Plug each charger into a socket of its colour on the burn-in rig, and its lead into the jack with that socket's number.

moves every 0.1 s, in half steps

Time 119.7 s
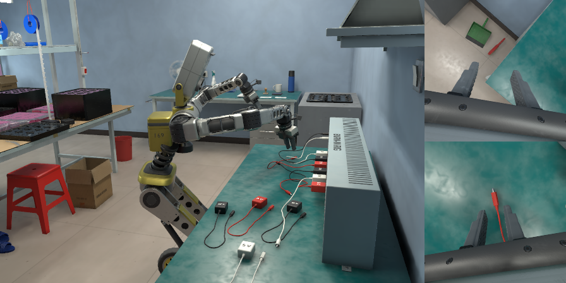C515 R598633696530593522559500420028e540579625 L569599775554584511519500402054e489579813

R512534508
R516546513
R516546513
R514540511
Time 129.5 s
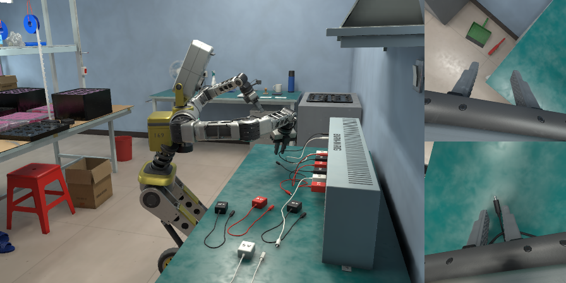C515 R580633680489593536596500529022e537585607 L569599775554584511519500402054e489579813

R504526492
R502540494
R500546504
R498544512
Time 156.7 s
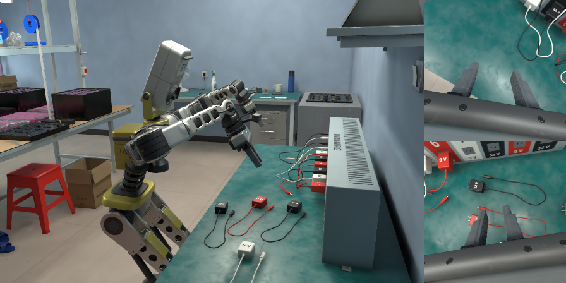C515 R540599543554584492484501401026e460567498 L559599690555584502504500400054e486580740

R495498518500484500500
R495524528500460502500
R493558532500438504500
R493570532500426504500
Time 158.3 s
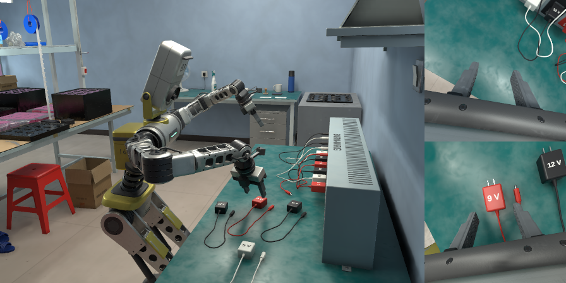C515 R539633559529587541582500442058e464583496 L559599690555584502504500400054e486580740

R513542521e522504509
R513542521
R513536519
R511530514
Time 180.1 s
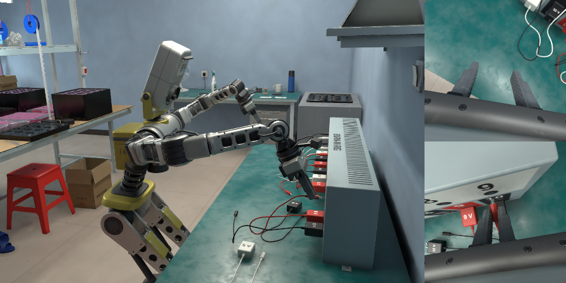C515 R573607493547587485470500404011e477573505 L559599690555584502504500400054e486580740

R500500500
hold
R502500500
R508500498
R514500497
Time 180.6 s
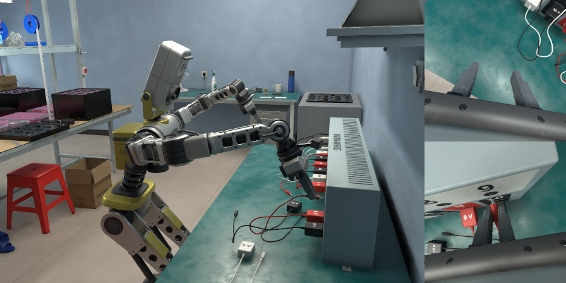C515 R573607493547587485470500404011e478573505 L559599690555584502504500400054e486580740

R516500497
R516500495
R516500497
R516500495
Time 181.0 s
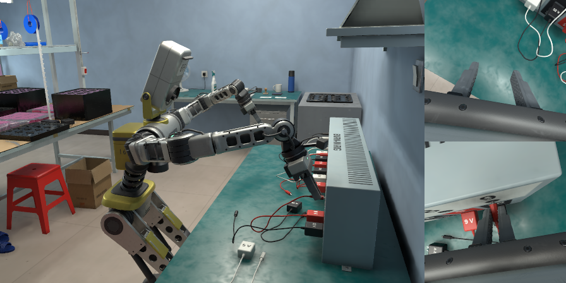C515 R576607492546588486470500404011e481573508 L559599690555584502504500400054e486580740

R520500495
R522500493
R522500493
R528500491
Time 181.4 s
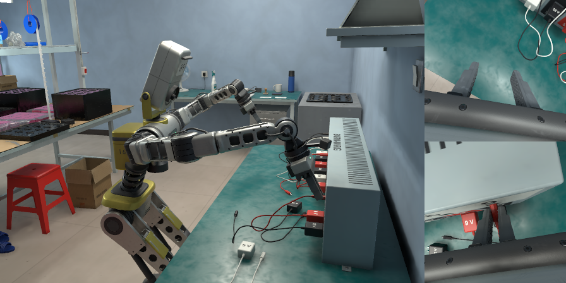C515 R577607491544589486471500404011e484574511 L559599690555584502504500400054e486580740

hold
R524500493
R508500496
R496500500e467494473
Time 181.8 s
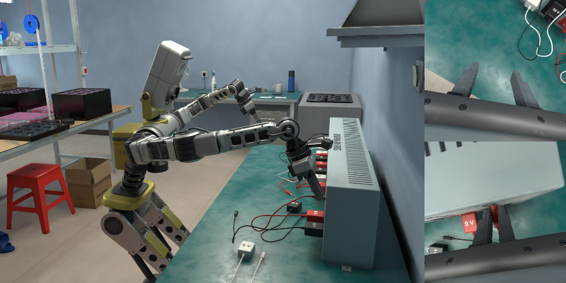C515 R578607491544589486470500404011e485574511 L559599690555584502504500400054e486580740

R494500502
hold
hold
R496500502500500500515
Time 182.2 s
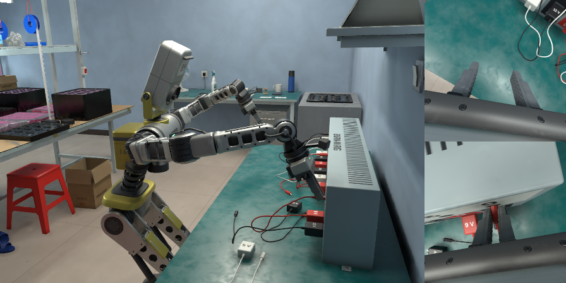C515 R578607491547587485470500404011e482573508 L559599690555584502504500400054e486580740

hold
hold
R498498500
R498496502
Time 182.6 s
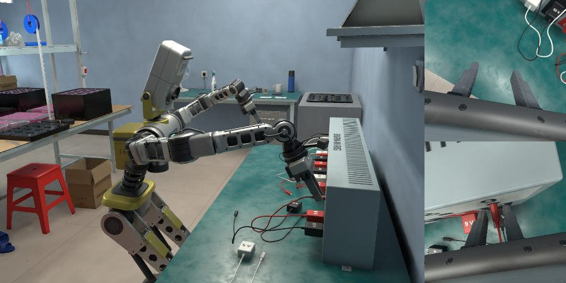C515 R577607492547587485470500404026e481573508 L559599690555584502504500400054e486580740

R488480506
R477462515500496500500
R469450539500480500500
R466452565500462500532
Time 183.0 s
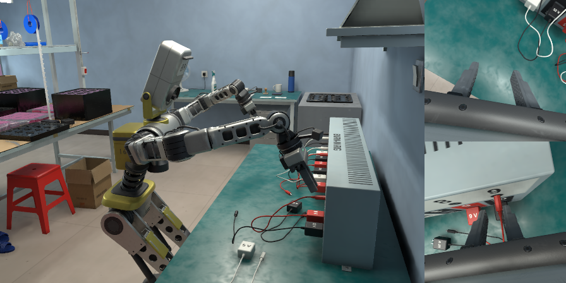C515 R574601494547587487473500404026e477570506 L559599690555584502504500400054e486580740

R473480589502446500500
R482514603502434500500
R490540606500426500500e496520492
R494552600500422500500e506524498
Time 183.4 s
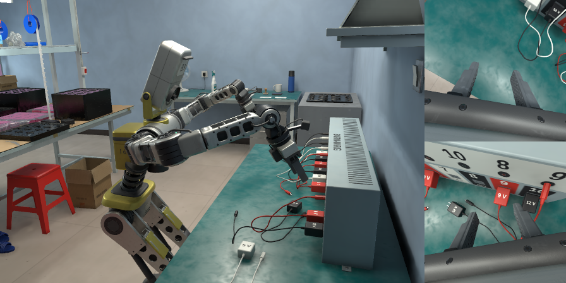C515 R568600517548587511523500403058e473573502 L559599690555584502504500400054e486580740

R496562596500422500500e520528505
R497568590502426500500
R499572582502432500500
R501574574502442500500
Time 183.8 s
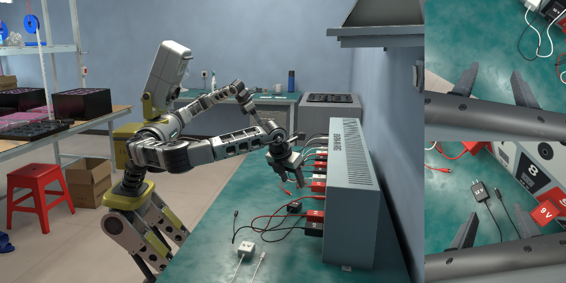C515 R568615536535587536571500430058e479580504 L559599690555584502504500400054e486580740

R504574560500462500500
R504566544500480498500
R505554530
R505540518500498500500e510512506
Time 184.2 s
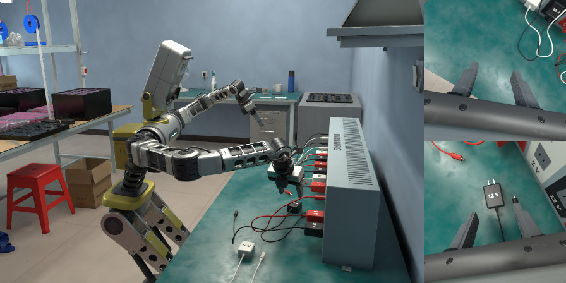C515 R569629547528586542583500445058e483587507 L559599690555584502504500400054e486580740

R504522508e504498504
R502508502e502496502
Re500502500
hold
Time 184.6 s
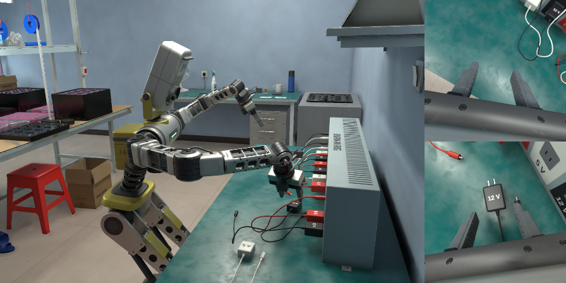C515 R569632548527587542584500445058e484587508 L559599690555584502504500400054e487580740

hold
R506518506
R511534516
R513544523
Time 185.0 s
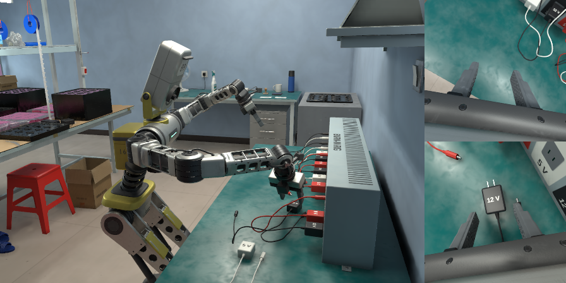C515 R570636550527587542584500445058e485588509 L559599690555584502504500400054e486580740

R513542523
R511538516
R509530514
R506518510
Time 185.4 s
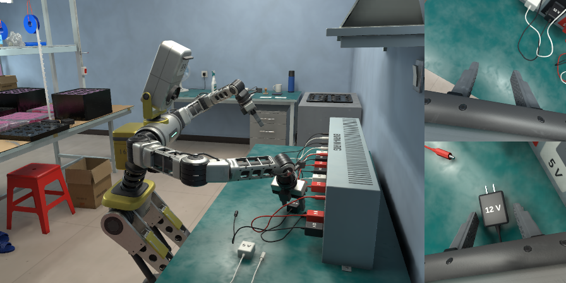C515 R573643553527587542584500445058e488592512 L559599690555584502504500400054e486580740

R504508506500502500460
R502504502500502500460
R500502500500500500460
R498502500500500500490
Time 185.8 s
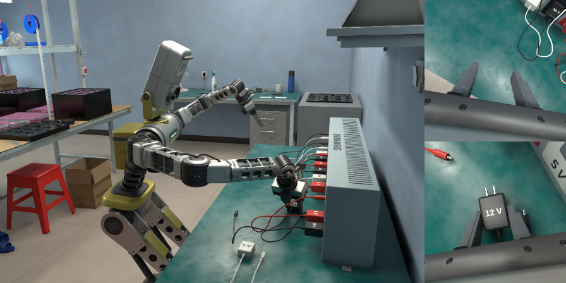C515 R573645555528587542583500444039e489593512 L559599690555584502504500400054e486580740

R498502500500500500490
R500502500500500500490
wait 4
R490478498
R480454499e483472483 Le500500500
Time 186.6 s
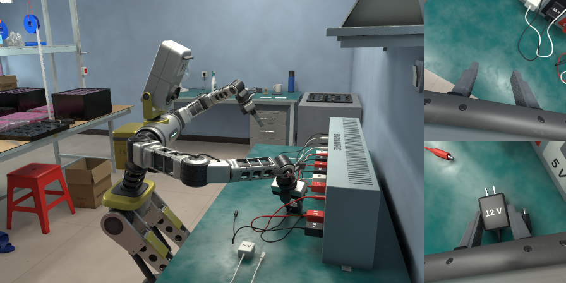C515 R573645555528587542583500444039e488592511 L559599690555584502504500400054e486580740

R467426513500506500500e473456477
R455414528500514500500
R446412542500522500500
R442414552500530500500
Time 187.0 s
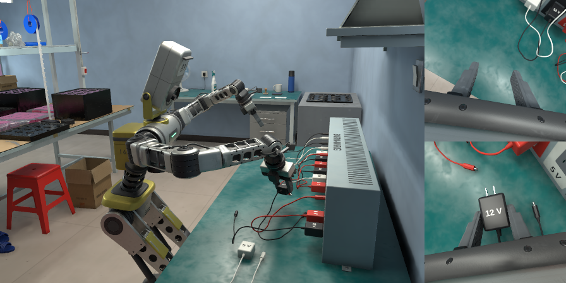C515 R563626560532587538577499436039e481583506 L559599690555584502504500400054e487580740

R440418558500538502500
R440420562502542502500
R442422564502544500500e493436514
R441424566502546500500
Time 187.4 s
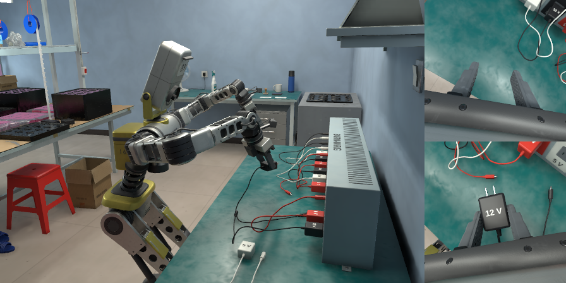C515 R550609573542586527554499416039e478570506 L559599690555584502504500400054e487580740

R441426566500548502500
R441426566500546502500
R441424566502542500500
R442426564502538500500e502422564
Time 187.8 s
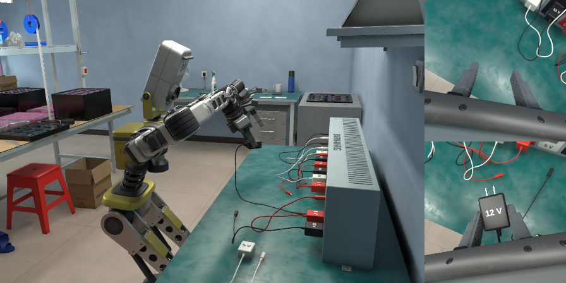C515 R537592587549586511523500403039e480555516 L559599690555584502504500400054e486580740

R446430560502532500500e498426566
R452438554500524502500e496440560
R462450545500512502500
R471462535500504500500
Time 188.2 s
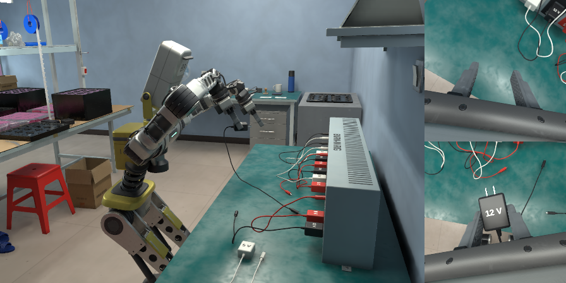C515 R527579599550587502506500400039e479541529 L559599690555584502504500400054e486580740

R483478519
hold
hold
hold
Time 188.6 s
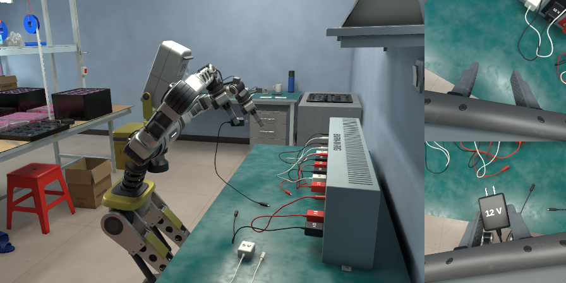C515 R525576602550587502505500400039e479539531 L559599690555584502504500400054e486580740

hold
hold
hold
R500502496
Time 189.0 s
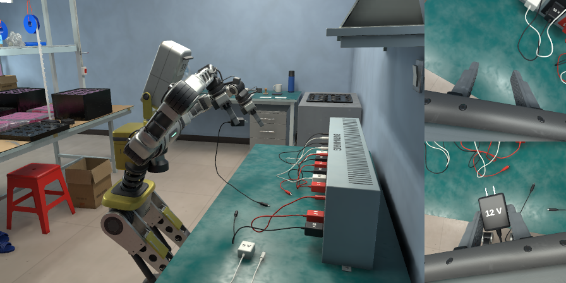C515 R525576602550586502505500400039e479540531 L559599690555584502504500400054e486580740

R503510474500502500500
R506522446500506500500
R513536416502510500500
R524548397500514500500e473542429
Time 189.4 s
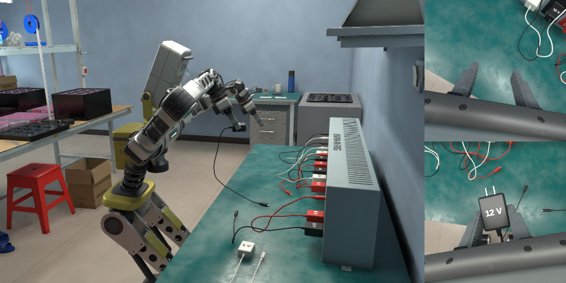C515 R526581591550586501501500400039e476544522 L559599690555584502504500400054e486580740

R536558391500518500500e474546435
R546562396500520500500e480550445
R556566398500522500500e488550456
R564566404498522500500
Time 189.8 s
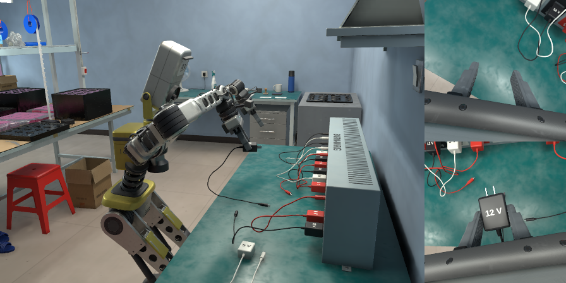C515 R536594568550587494487501401039e472555510 L559599690555584502504500400054e486580740

R569568411498520500500
R575570417500518500500
R581570421500514500500
R585570427500512498500e524532503
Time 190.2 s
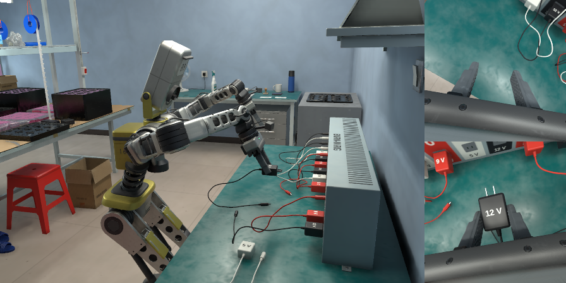C515 R552610549548587487474500404039e474565506 L559599690555584502504500400054e486580740

R588572437
R590570447
R586566459
R575558471
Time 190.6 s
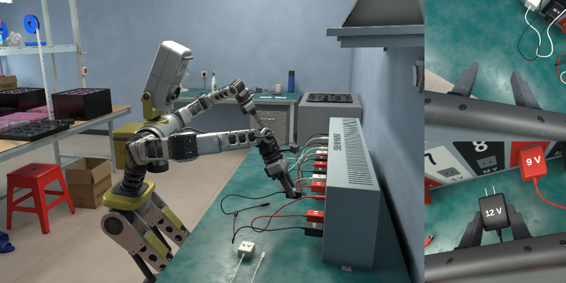C515 R569624537547587486470500404039e482573509 L559599690555584502504500400054e486580740

R561544482
R544530490
R524514497
hold
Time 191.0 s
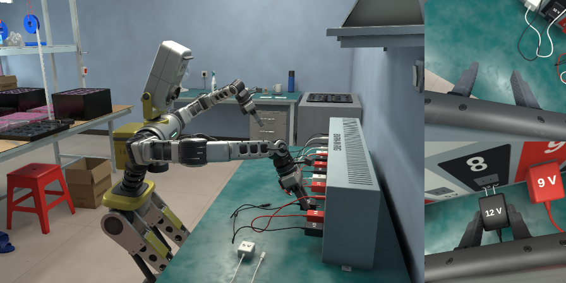C515 R580633533548587486471500404039e488578513 L559599690555584502504500400054e486580740

R502498502
hold
hold
hold
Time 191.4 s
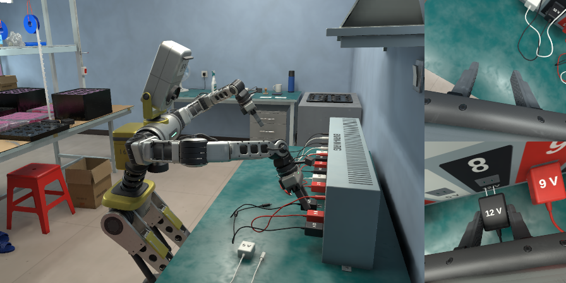C515 R580633533548586486471500404039e488578513 L559599690555584502504500400054e486580740

hold
R506498500e508492508
R512498498
R516496497
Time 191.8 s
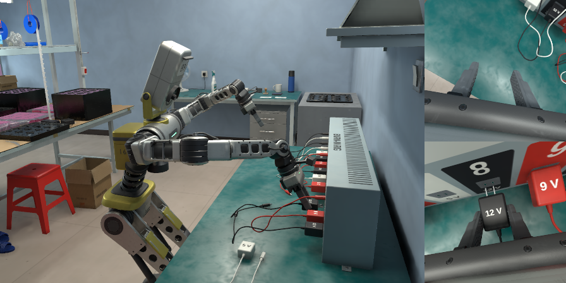C515 R582633533548586486471500404039e489577514 L559599690555584502504500400054e486580740

R516500497
R516500495
R520500495
R524498493
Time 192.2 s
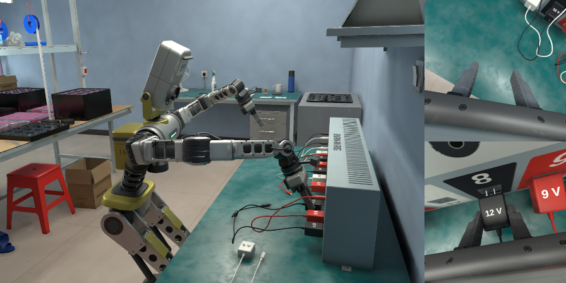C515 R584633532547587486471500404039e491578516 L559599690555584502504500400054e486580740

R528500493
R530500491
R534500489
R534502489
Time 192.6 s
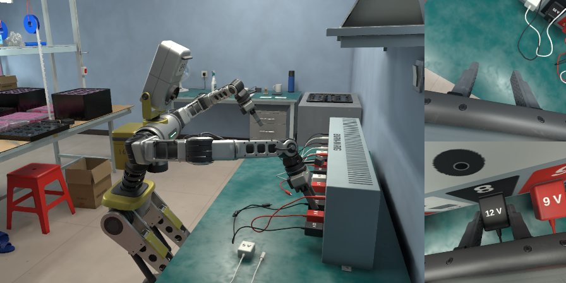C515 R586633532545588486470500405039e493579519 L559599690555584502504500400054e486580740

R526500491
R512500496
R498500500
R496500502
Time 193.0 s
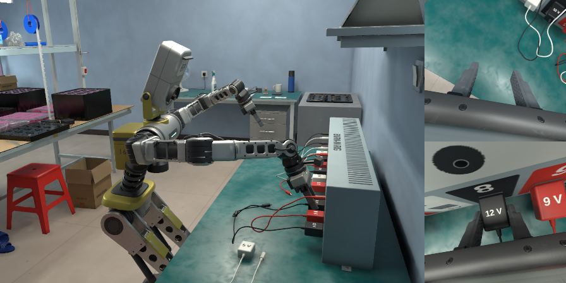C515 R586633532547587486470500404039e492578517 L559599690555584502504500400054e486580740

hold
hold
hold
R496498502500500500515
